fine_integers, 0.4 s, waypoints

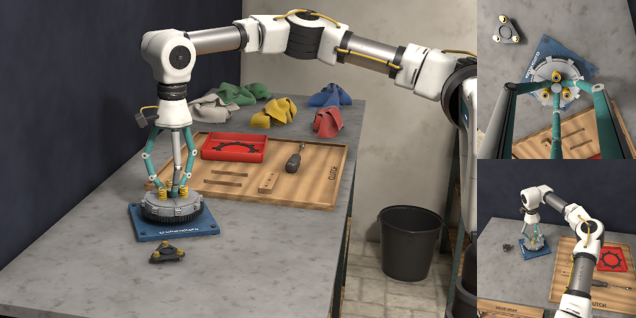R 663 5 75, 1 0 -100, 47 -88 0, 21, tips 0 -17 199, 15 9 200, -14 8 199. Base. Camera 274 1241 609, 18 -92 -34, -98 -20 2
66320,509,7461,30471,7638,125,2129,0,-1740,19881,1468,895,19956,-1421,846,19936,0,0,0

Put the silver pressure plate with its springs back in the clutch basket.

66247,1080,10219,30475,7644,114,3649,0,-2730,19887,2347,1350,19934,-2321,1307,19919,-9,1,0
